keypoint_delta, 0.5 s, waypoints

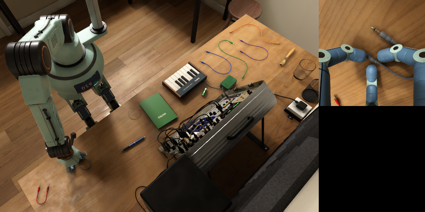R -425 1096 339, -13 99 9, 81 15 -56, 20, tips 0 -18 133, 16 9 133, -15 9 133. Base. Camera 1099, -2 87 50, 100 3 0

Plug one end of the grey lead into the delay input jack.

R498503500513502493494497507t500501500i492496500m507496500 B500500500
